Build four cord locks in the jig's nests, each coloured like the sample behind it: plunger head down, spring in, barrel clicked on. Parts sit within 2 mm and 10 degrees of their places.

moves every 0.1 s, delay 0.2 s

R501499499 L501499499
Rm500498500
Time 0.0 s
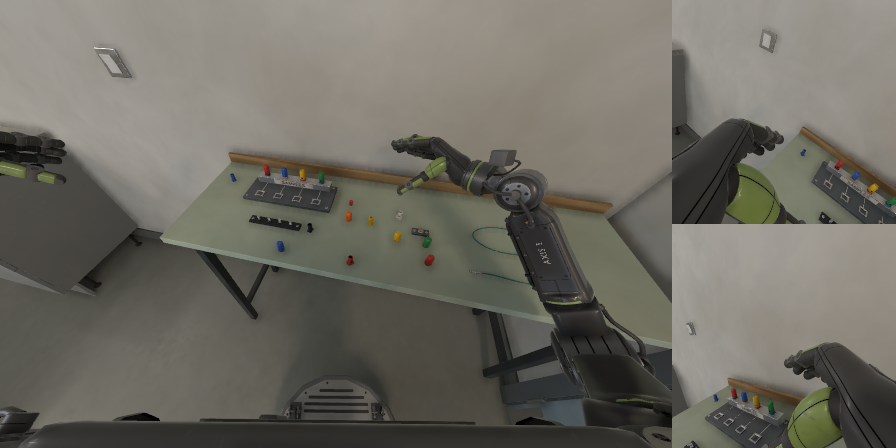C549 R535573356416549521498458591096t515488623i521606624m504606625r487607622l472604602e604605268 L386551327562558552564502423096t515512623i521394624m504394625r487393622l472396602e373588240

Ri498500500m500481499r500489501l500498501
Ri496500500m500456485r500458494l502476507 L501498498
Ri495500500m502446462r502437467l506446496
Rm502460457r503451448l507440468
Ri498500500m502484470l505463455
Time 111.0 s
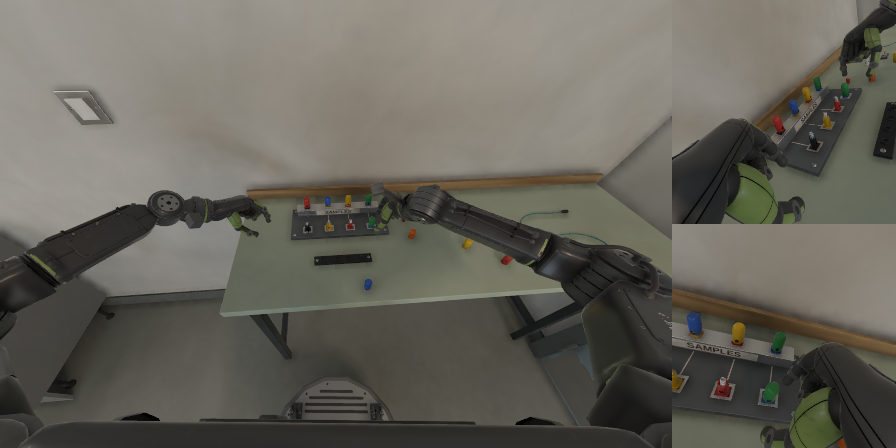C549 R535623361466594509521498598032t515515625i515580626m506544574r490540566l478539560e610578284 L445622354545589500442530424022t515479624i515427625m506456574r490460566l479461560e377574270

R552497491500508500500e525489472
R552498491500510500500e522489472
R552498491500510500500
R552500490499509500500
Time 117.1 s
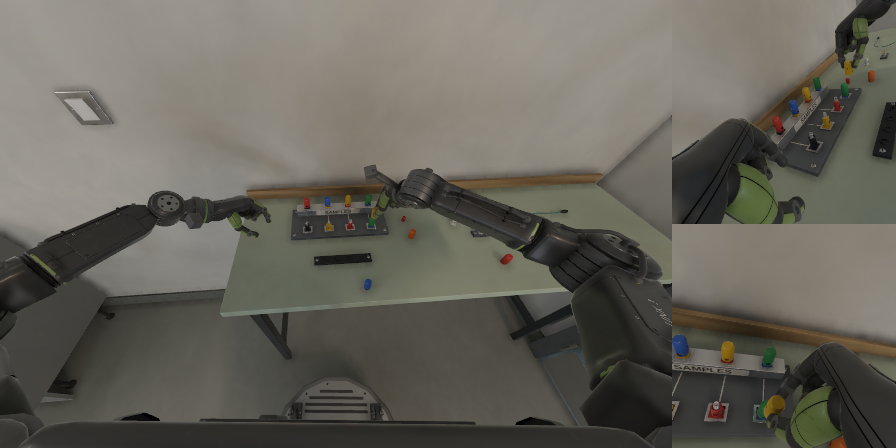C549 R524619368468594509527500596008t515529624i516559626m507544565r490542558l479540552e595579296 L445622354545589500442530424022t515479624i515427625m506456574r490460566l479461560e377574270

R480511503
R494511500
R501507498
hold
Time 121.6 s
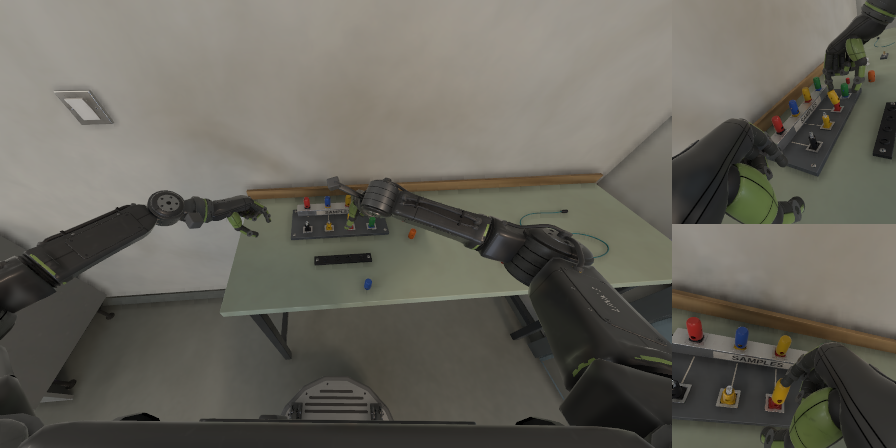C549 R509624363468595506523502597031t515515624i515579626m507543574r491540566l478539560e587582300 L445622354545589500442530424022t515479624i515427625m506456574r490460566l479461560e377574270

R502504494
R501504494i500499499
R501504494
R501503494
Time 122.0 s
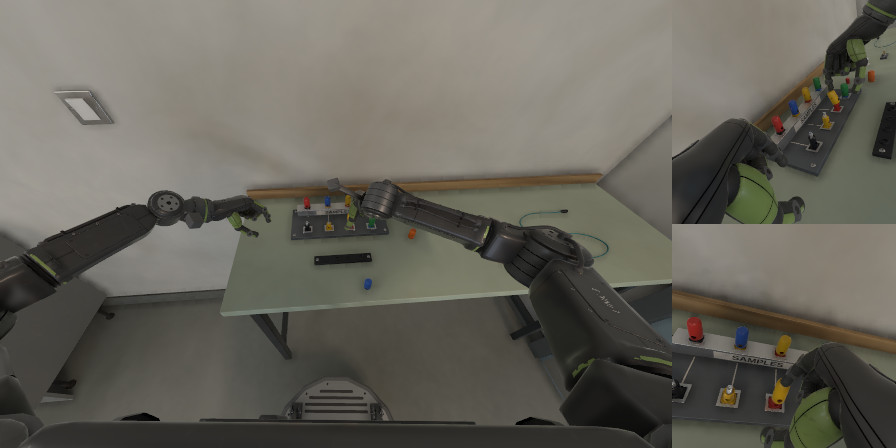C549 R509624363468595507523501597032t515515624i515579626m507543574r491540566l478539560e588582299 L445622354545589500442530424022t515479624i515427625m506456574r490460566l479461560e377574270

hold
hold
Ri499499501
Ri499500501
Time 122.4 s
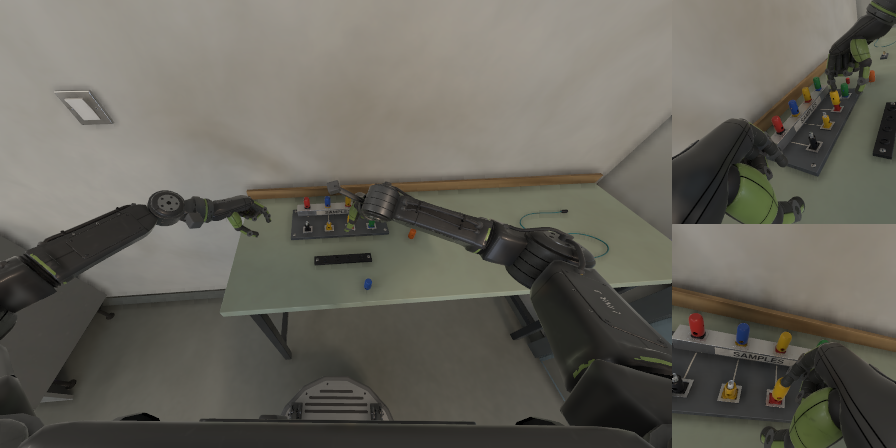C549 R509625361468595506523501597031t515515624i515578625m507543574r491540566l478539560e588583299 L445622354545589500442530424022t515479624i515427625m506456574r490460566l479461560e377574270

hold
hold
R502505498
R502508497i500502500
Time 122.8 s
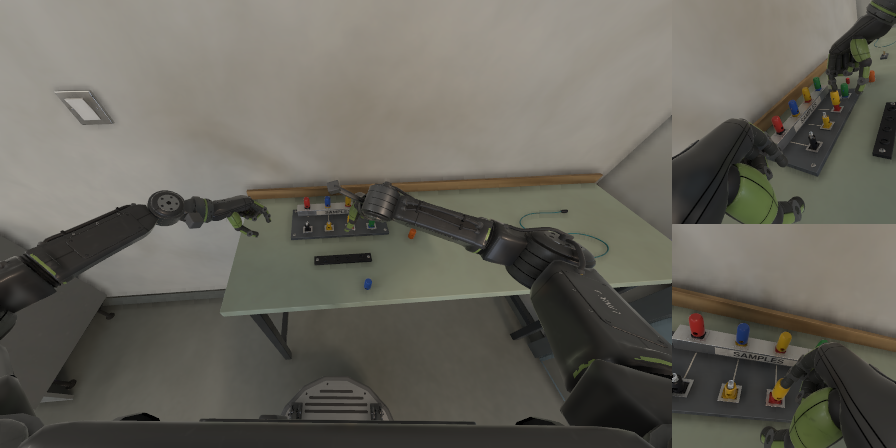C549 R509625361468595506523501597030t515515624i515577625m507543574r491540566l478539560e588583299 L445622354545589500442530424022t515479624i515427625m506456574r490460566l479461560e377574270

R502510497
R501511497
R501510498i500502501
R501512497
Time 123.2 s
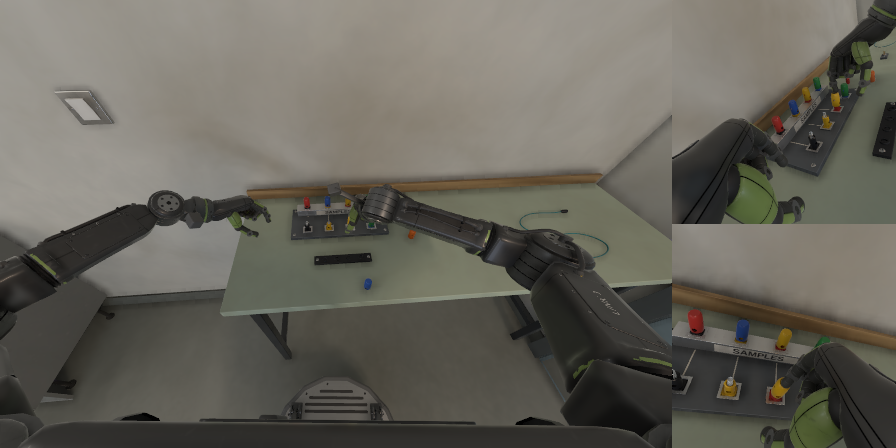C549 R510626361468595507523501597031t515515624i515577625m507543574r491540566l478539560e588584299 L445622354545589500442530424022t515479624i515427625m506456574r490460566l479461560e377574270

R501515497i500503501
R501517497i500504501
R501519497i500506501
R501521496i500507501
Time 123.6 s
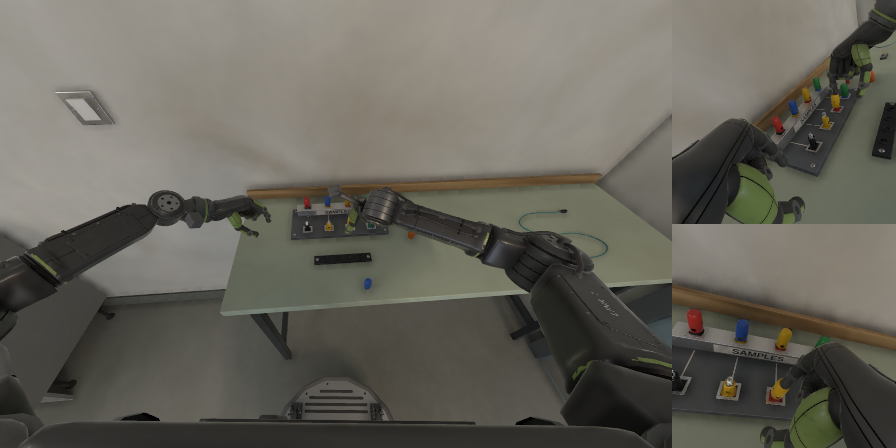C549 R510627362468594508523499597029t515515624i515575625m507543574r491540566l478539560e588585299 L445622355545589501442530424022t515479624i515427625m506456574r490460566l479461560e377574271

Ri500507501
Ri499508501
hold
Ri499508501
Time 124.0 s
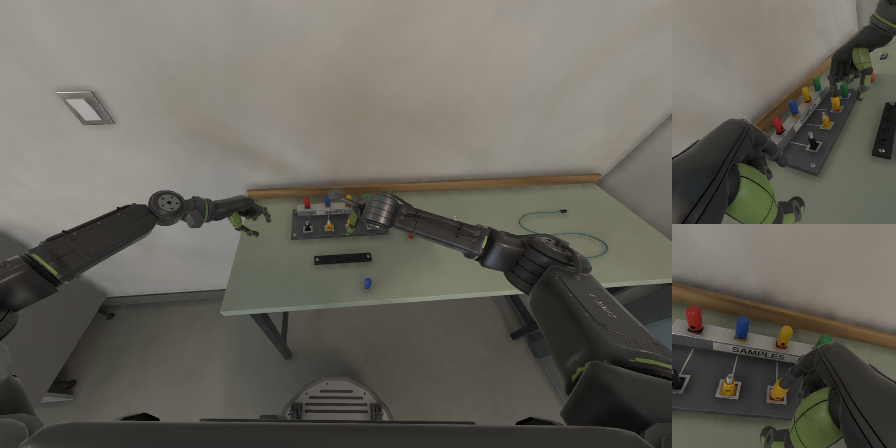C549 R510629362468594509523498597030t515515624i516576625m507543574r491540566l478539560e588586299 L445622355545589501442530424022t515479624i515427625m506456574r490460566l479461560e377574271

Ri499509501
R501511498
R500507498
R500502499i499509500e498495503
R501497500i499509500
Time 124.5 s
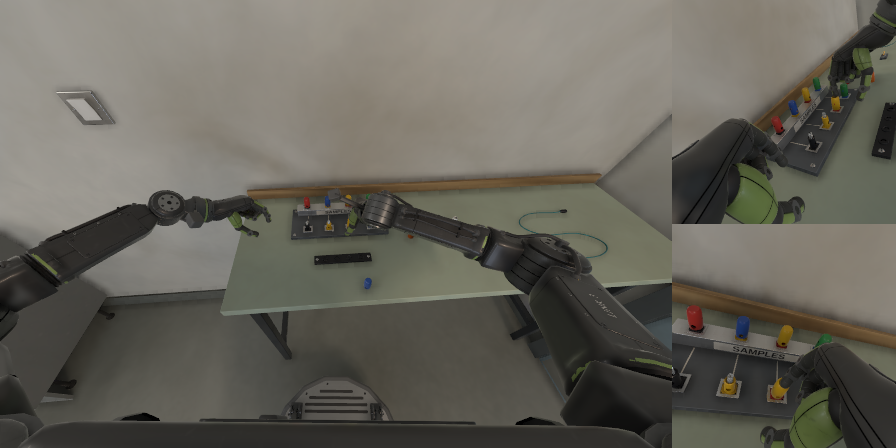C549 R509628362468595508523499597031t515515624i515577626m507543574r491540566l478539560e588585299 L445622355545589501442530424022t515479624i515427625m506456574r490460566l479461560e377574271

R503490498
R505484490499500500500i499502500
R510484473500501500500i500495500
R515491456500502500500i501493500
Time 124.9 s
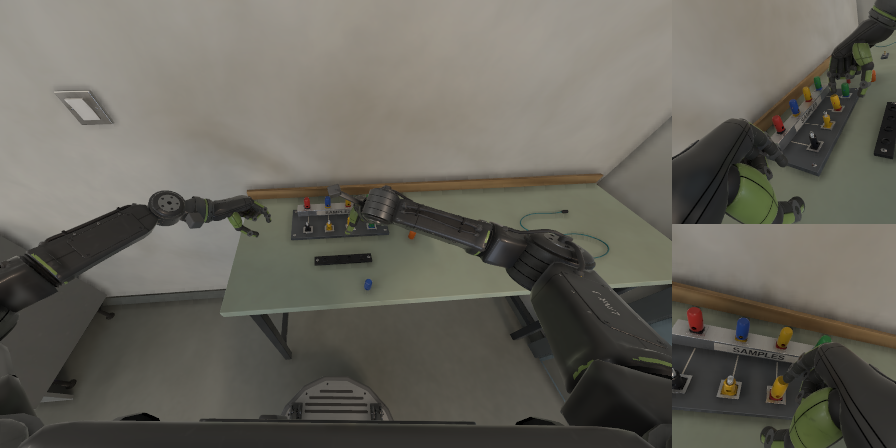C549 R510625359469595506523501597035t515515624i514586626m507543574r491540566l478539560e589583298 L446623354545589500443530424022t515479624i515427625m506456574r490460566l479461560e377574269

R519496449500503500500e524502483
R519498448500503499500e523501483
R518502448500503499500i500499500e520504482
R517505449500503499500e518507481
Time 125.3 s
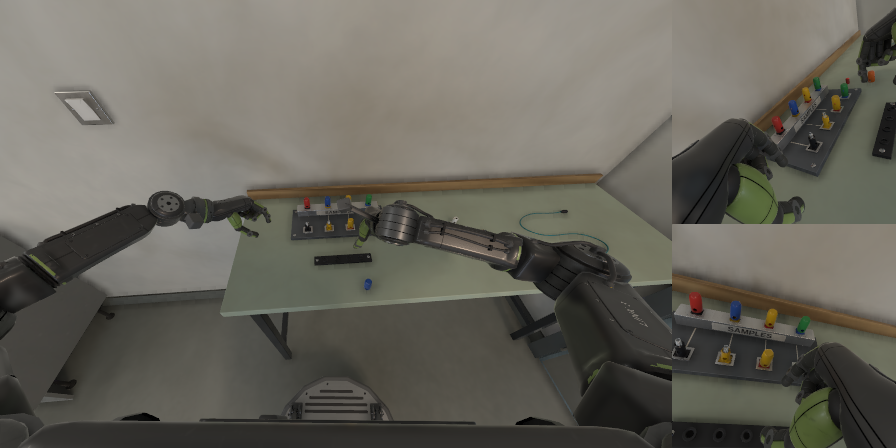C549 R517623340470595508527501596032t515515624i515579626m507543574r491540566l478539560e599583291 L445622354545589501442530424022t515479624i515427625m506456574r490460566l479461560e377574270

R516509453500503500500e515508481
R513512460500503500500e512509483
R507514475e505509489
R501513490e500507495
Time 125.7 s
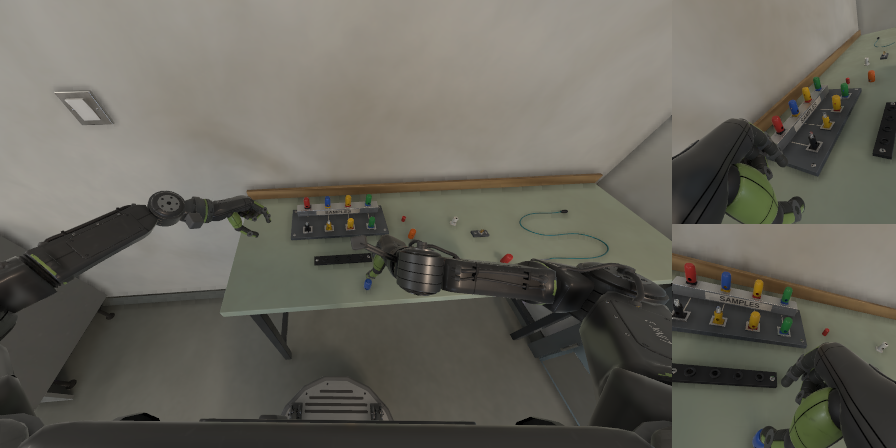C549 R524626320470595510532500595031t515515624i515579626m507543574r491540566l478539560e606587283 L445622354545589500442530424022t515479624i515427625m506456574r490460566l479461560e377574270

R498508498
hold
hold
hold
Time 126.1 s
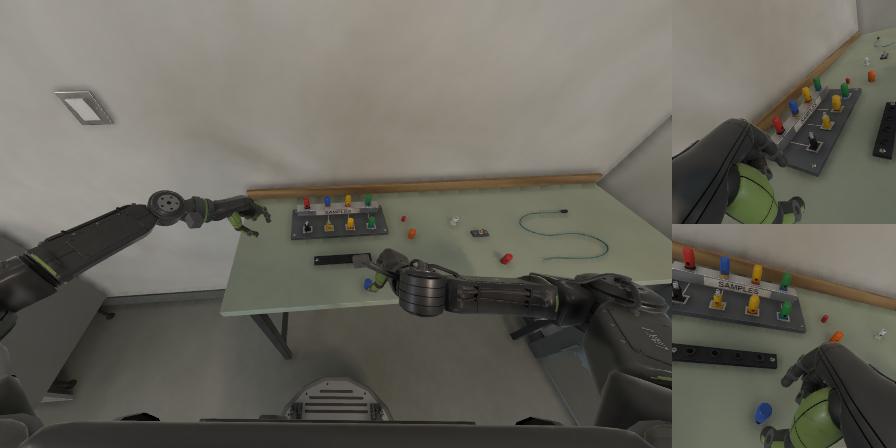C549 R523630318471595510532500595031t515515624i515579626m507543574r491540566l478539560e606589282 L445622354545589500442530424022t515479624i515427625m506456574r490460566l479461560e377574270

R500504499501500500500t500505500i500494500
R499510499
R498514499i500493500
R497516500t500504500i500493500
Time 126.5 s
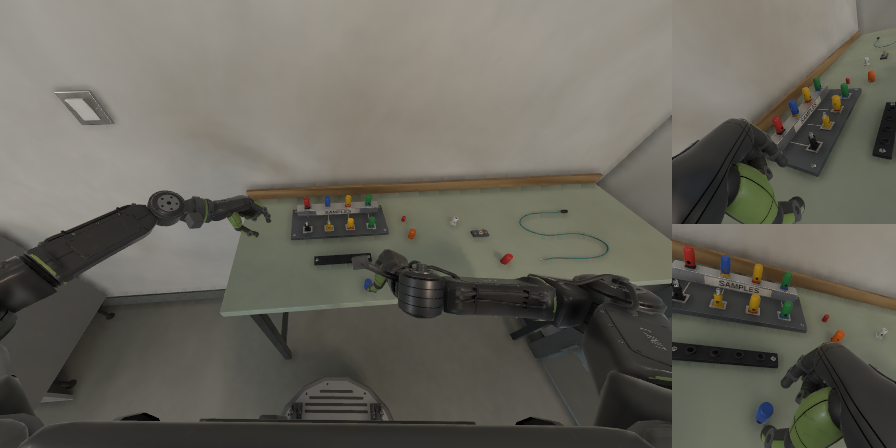C549 R523632318471595510532500595026t515518624i515574626m507543574r491540566l478539560e606590281 L445622354545589500442530424022t515479624i515427625m506456574r490460566l479461560e377574270

R497513500t500504500i500493500
R498508500t499504500i500493500
R499504499t499504500i500493500
Rt500504500i501493500
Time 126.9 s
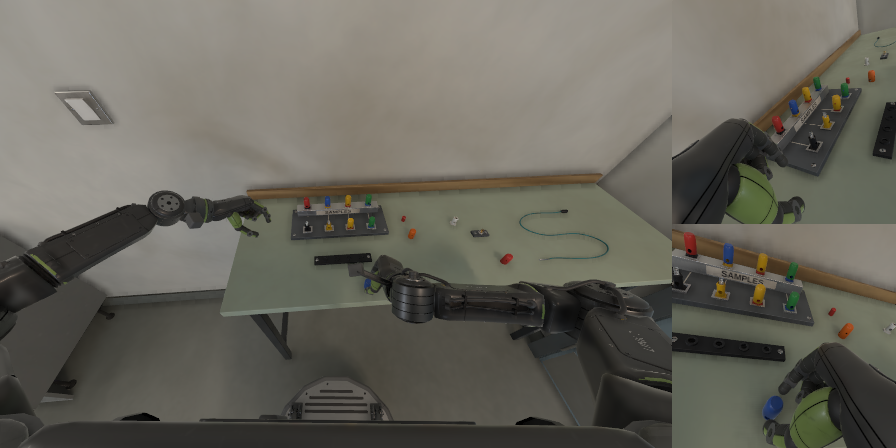C549 R522638318471595510532500595017t515523624i515566626m507543574r491540566l478539560e604593281 L445622354545589500442530424022t515479624i515427625m506456574r490460566l479461560e377574270

Rt500505500i501493500
R501499499500500499500t500505500i501493500
Rt500502500
Rt501504499i501494498
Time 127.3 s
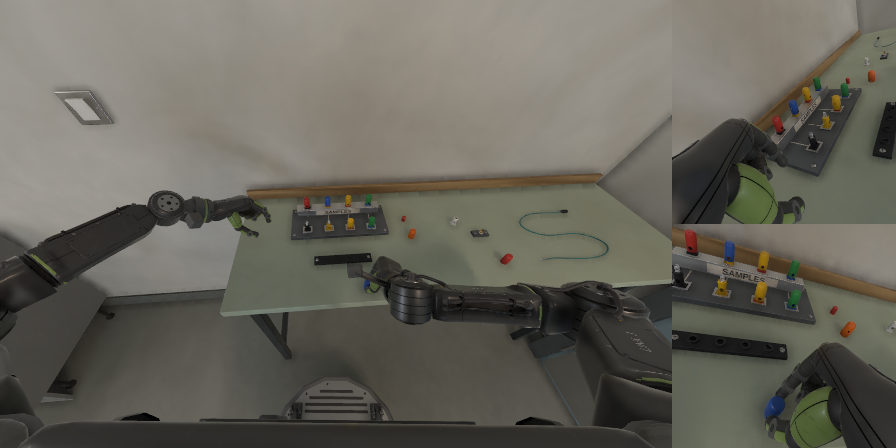C549 R522638318471595510532499595009t515527625i516559627m507543574r491540566l478539560e604593281 L445622354545589500442530424022t515479624i515427625m506456574r490460566l479461560e377574270

Rt501508498i501491497m500500497r500500497l501500497
Ri501493497
Rt500511498i501491497m500500497r500500497
Rm500500497r500500497l500500498
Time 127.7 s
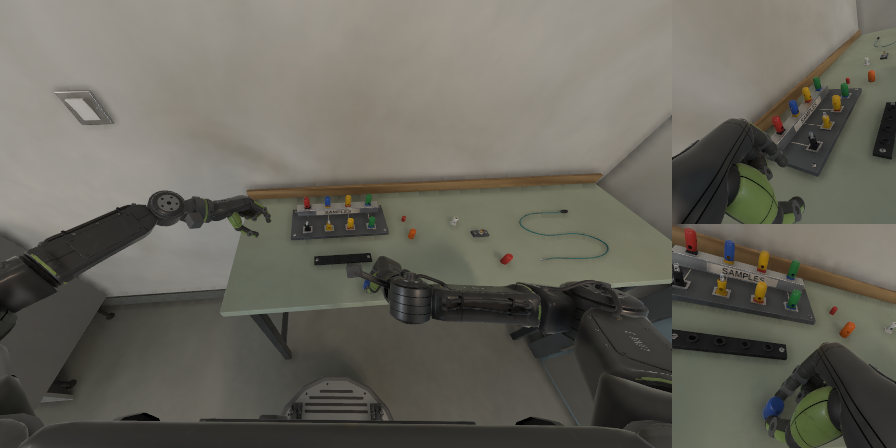C549 R522638318472595510532499595008t515527625i516557626m507544571r491540564l479539557e604593281 L445622354545589500442530424022t515479624i515427625m506456574r490460566l479461560e377574270

R500498499t500510498m500500497l500500498
R501492500t501509498m500500497r500500497l500500498
R500483502m500500497l500501498e501491507
R496475510500497500500e499486512
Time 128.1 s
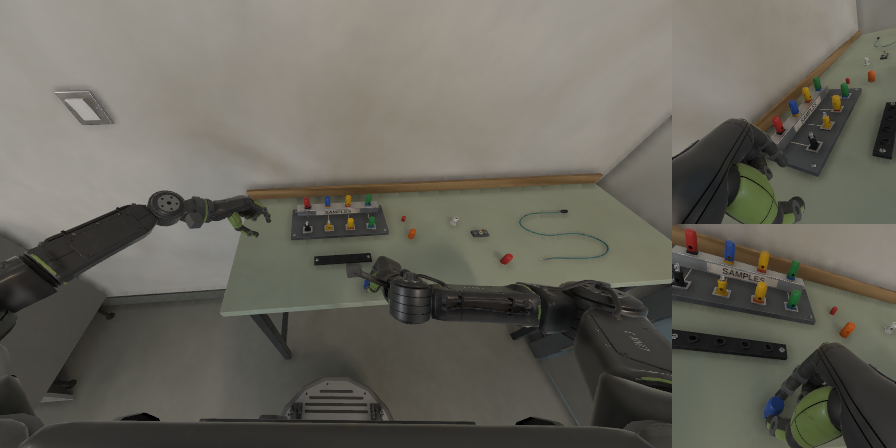C549 R522637318471595510532499595008t515528625i516557626m507544568r491540560l479539555e604593281 L445622354545589500442530424022t515479624i515427625m506456574r490460566l479461560e377574270

R489470520500493500500m500501498r499501499l500501498e497482517
R484469529500490500500
R481470536500488500500
R479476541500487500500m500500499r500501499
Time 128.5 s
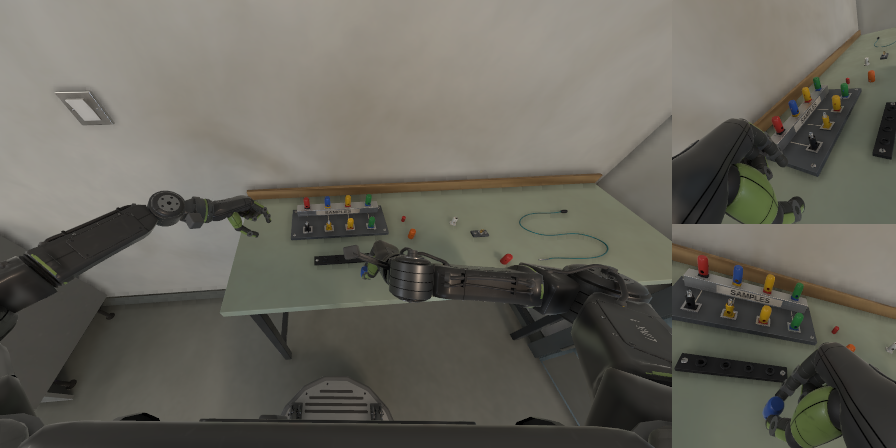C549 R517626327471595508523499597008t515528625i516557626m507545565r490540559l479541553e602586288 L445622354545589500442530424022t515479624i515427625m506456574r490460566l479461560e377574270

R477483543500487500500
R476491544500487501500e480488519
R476497545501488501500e477490518
R477501546501488500500
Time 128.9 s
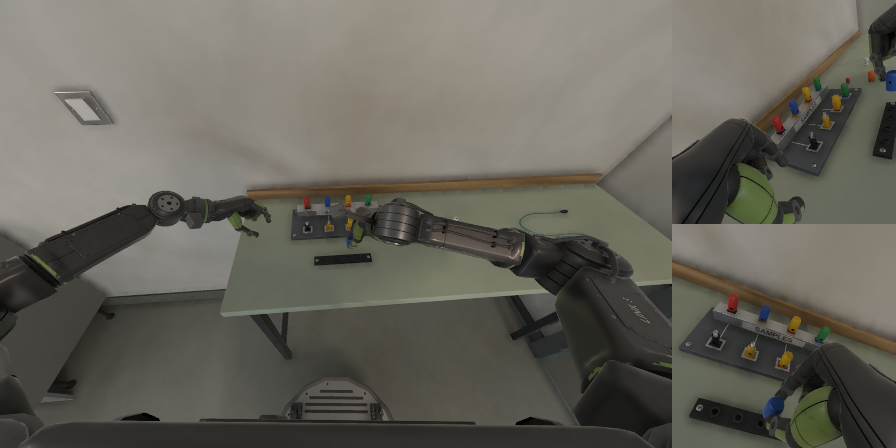C549 R507618345470595501503500600008t515528625i516557626m507545565r490541558l478541552e594580296 L445623354545589500442530424022t515479624i515427625m506456574r490460566l479461560e377574270

R477503545501489500500
R480506540501490500500
R484508532501492500500
R492511518501495500500
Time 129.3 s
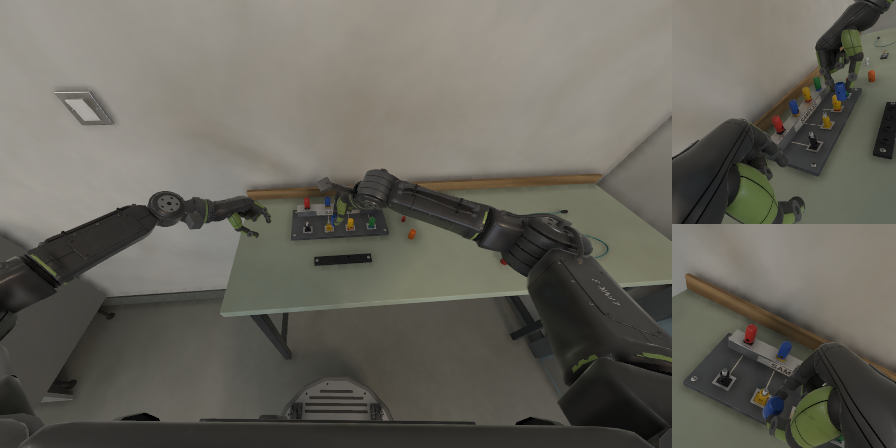C549 R497620364471595496486500599008t515528625i516557626m507545565r490541558l478541552e582577303 L446623354545589500442530424022t515479624i515427625m506456574r490460566l479461560e377574270

R498512505
R502509499
hold
hold
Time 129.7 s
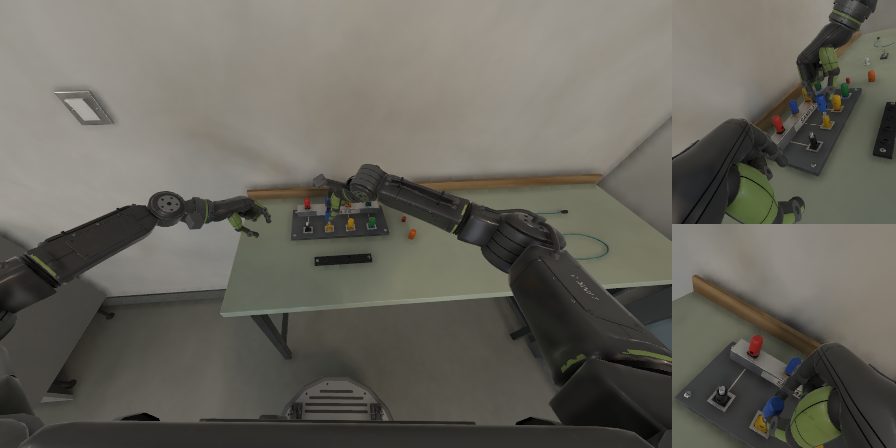C549 R494624369471596495482499598008t515528625i516557626m507545565r490541558l478541552e578579304 L446623354545589500442530424022t515479624i515427625m506456574r490460566l479461560e377574270

hold
R501501499499502501500
R501502498498503501500
R501503498498503500500
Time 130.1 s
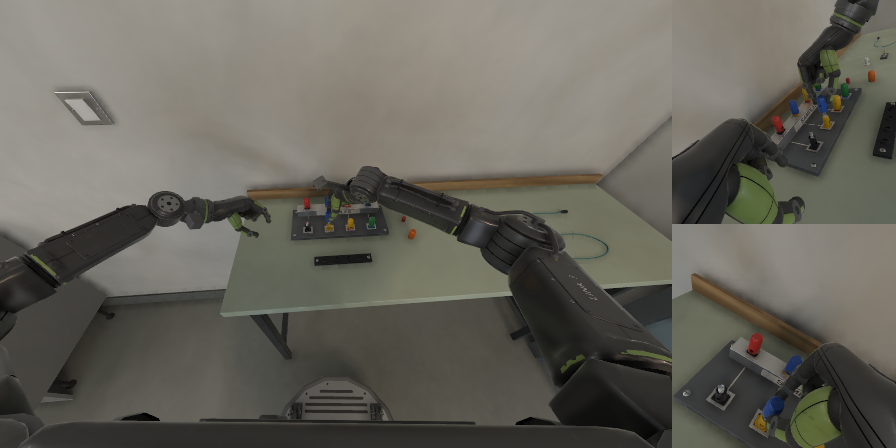C549 R494625369470595495483500599008t515528625i516557626m507545565r490541558l478541552e578579304 L446623354545589500442530424022t515479624i515427625m506456574r490460566l479461560e377574270

R501505499499502500500
R501507499
R501507498
R501506498
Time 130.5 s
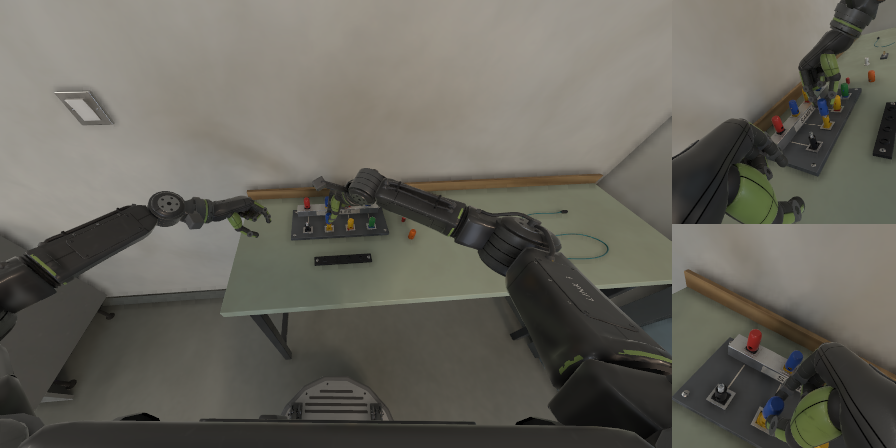C549 R494627369470595494486502599008t515528625i516557626m507545565r490541558l478541552e577581304 L446623354545589500442530424022t515479624i515427625m506456574r490460566l479461560e377574270

R501505499
Re498498502
R501500499
R502499499
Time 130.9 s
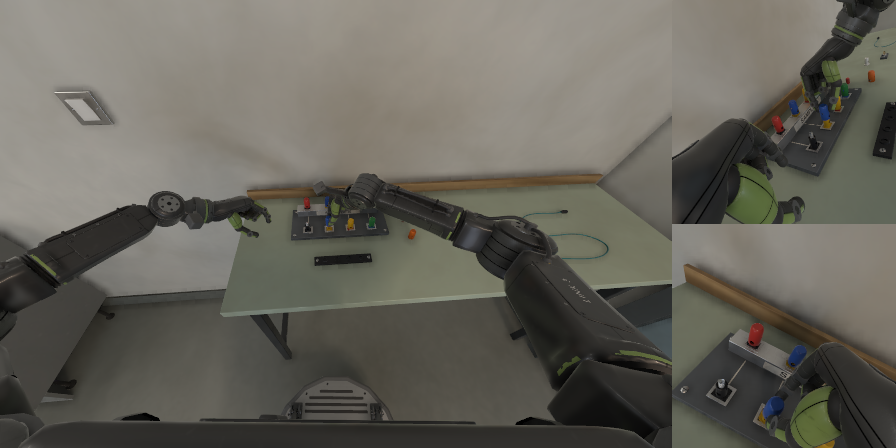C549 R494630369470595494486502599008t515528625i516557626m507545565r490541558l478541552e577581304 L446623354545589500442530424022t515479624i515427625m506456574r490460566l479461560e377574270

hold
hold
R501500499t501507498i501493498r500501499
Rt500502499i500498499r500501500
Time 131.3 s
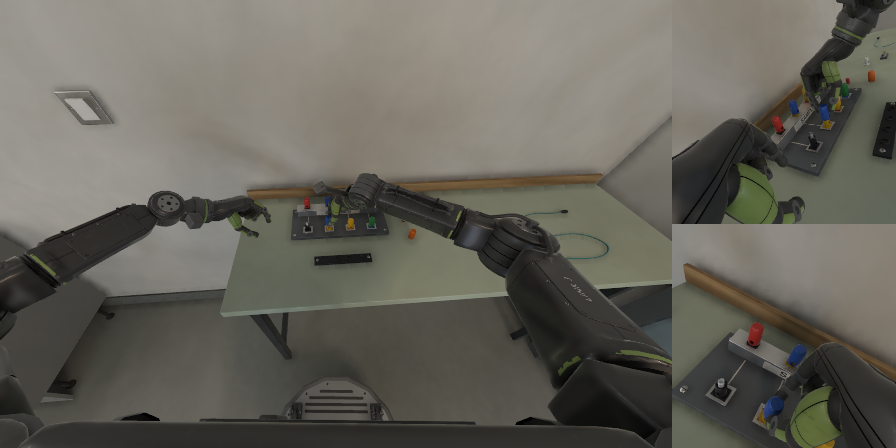C549 R494629369470595494486501599008t515528625i516557626m507545565r490541558l478541552e577581304 L446622354545589500442530424022t515479624i515427625m506456574r490460566l479461560e377574270

Rt500499500i500501500r500499500
Rt500497500i500503500r500499500
R501494499t500495500i499505500
R501488498t500484500i499520499m500500502r500500502l500500503
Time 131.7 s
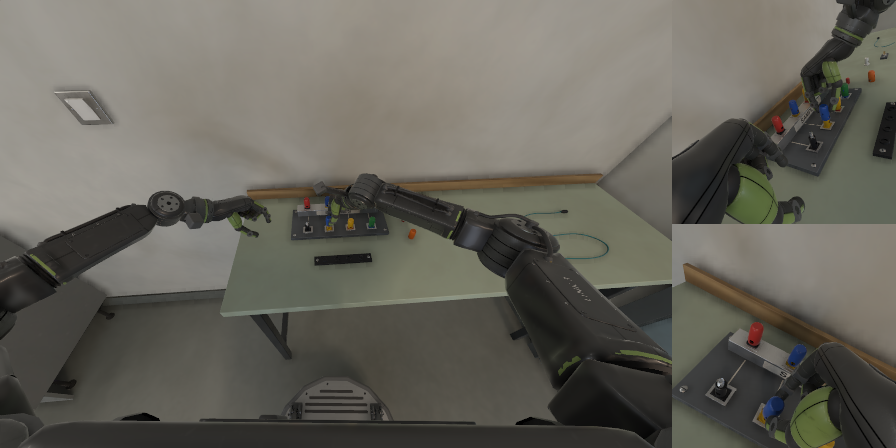C549 R494630369470595494486501599011t515526625i516559626m507545565r490541558l478541552e577581304 L446622354545589500442530424022t515479624i515427625m506456574r490460566l479461560e377574270

R500483496t500488500m500497504r500499506l500499503
R499484492t500495499m500498505
R501488486t500501500i500504500m499500506r500500504l501498503
R503493481m499501505r500500502
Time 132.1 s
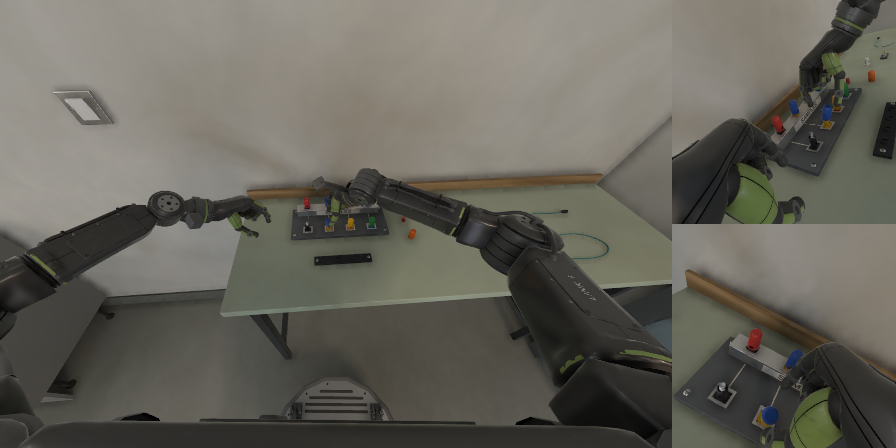C549 R494624368470595494486501599032t515514624i515578625m507542568r490540563l478540555e578579304 L446622354545589500442530424022t515479624i515427625m506456574r490460566l479461560e377574270

R504497480m500501504r500500502l501499502
R503500482r500500502l500500502
R502501489m500500501
R501500495
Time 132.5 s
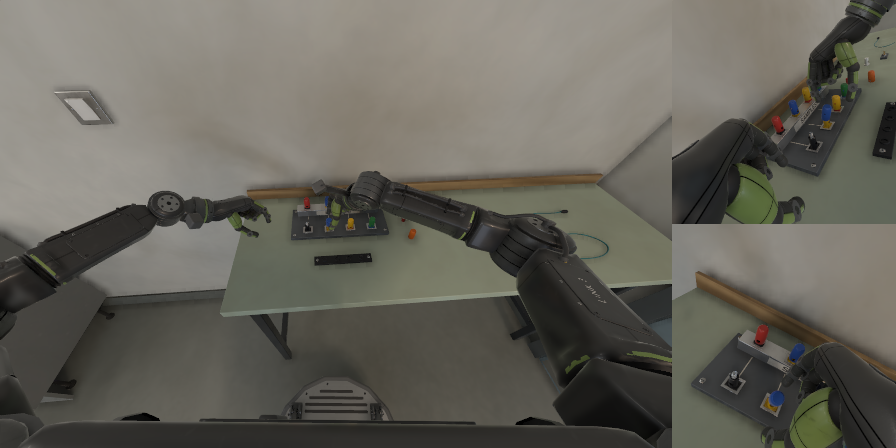C549 R495623360470595495486501599031t515515625i515579625m506544574r490540565l479538558e582580303 L446622354545589500442530424022t515479624i515427625m506456574r490460566l479461560e377574270

Rl500501501
hold
hold
R501500495
R501502492
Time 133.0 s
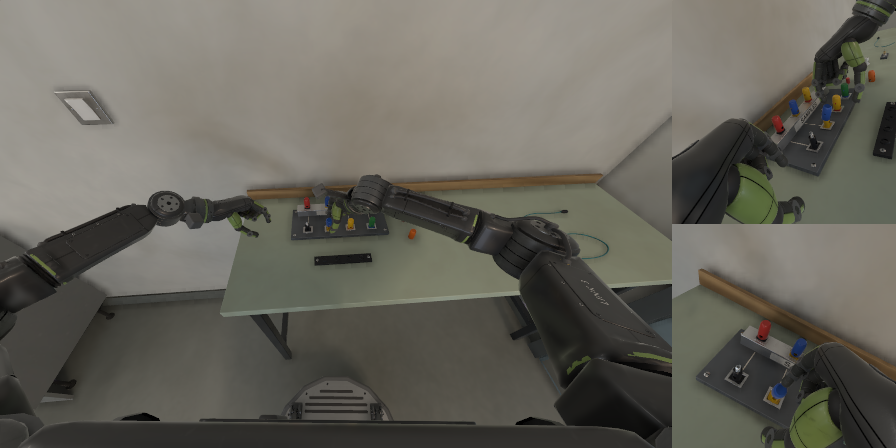C549 R495623359470595494486501599031t515515625i515579625m506543574r490540566l479539560e583580302 L446622354545589500442530424022t515479624i515427625m506456574r490460566l479461560e377574270

R501503493
R501504497
R501503501
R501502502
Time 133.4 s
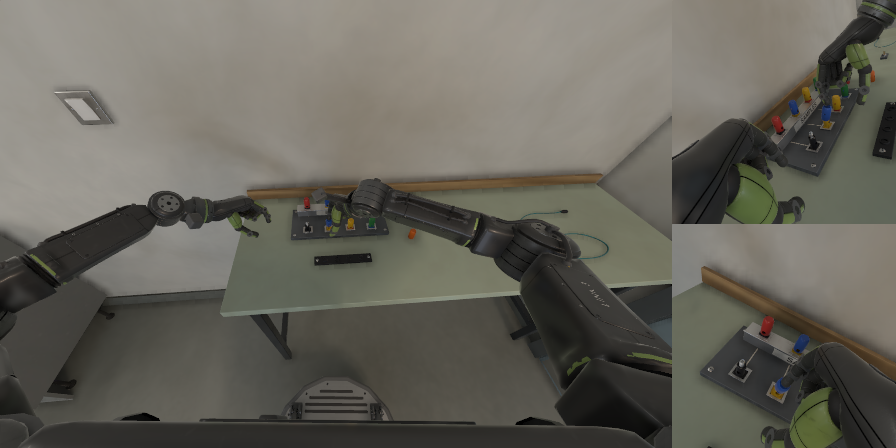C549 R495625357470595494486501599031t515515625i515579625m506543574r490540566l479539560e583581302 L446622354545589500442530424022t515479624i515427625m506456574r490460566l479461560e377574270

R501502502
R501502502499500500500
R501502502i500502500e498497502
R501502502
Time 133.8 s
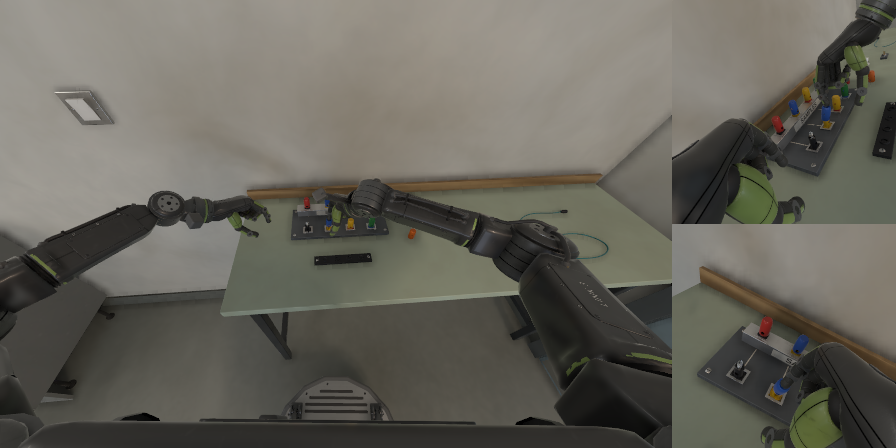C549 R495625359470595495486501599030t515515625i515577625m506543574r490540566l479539560e583581302 L445622354545589501442530424022t515479624i515427625m506456574r490460566l479461560e377574270

R501502501
Ri500503501
hold
hold
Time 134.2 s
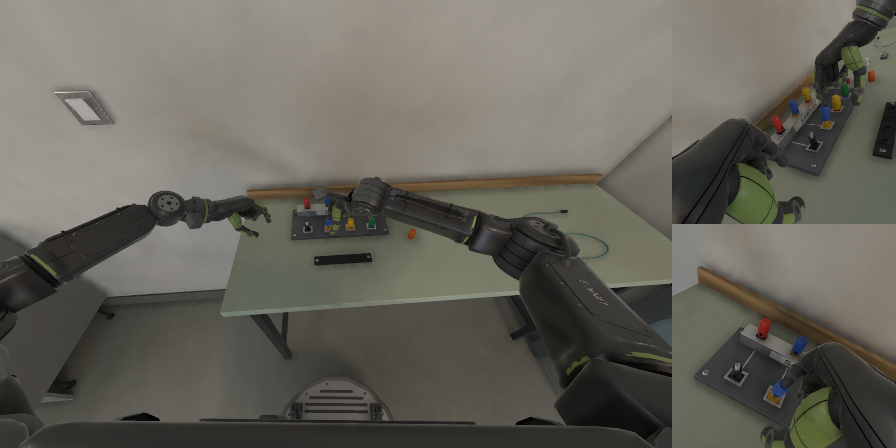C549 R495625360470595495486501599030t515515625i515577625m506543574r490540566l479539560e582580302 L445622354545589500442530424022t515479624i515427625m506456574r490460566l479461560e377574270

Ri500502500
hold
R500503498
R500505498
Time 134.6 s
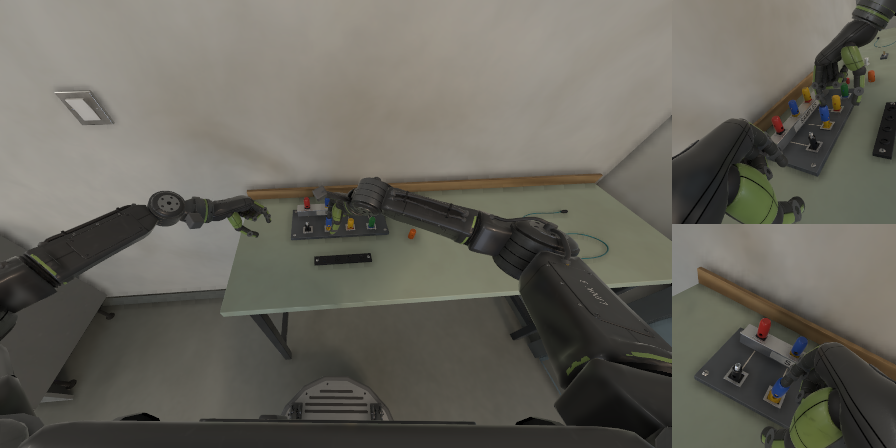C549 R495625360470595495486501599032t515515625i515580626m506543574r490540566l479539560e582580302 L446622354545589500442530424022t515479624i515427625m506456574r490460566l479461560e377574270

R500508497
R501510497i500499500
R501510498
R501510498
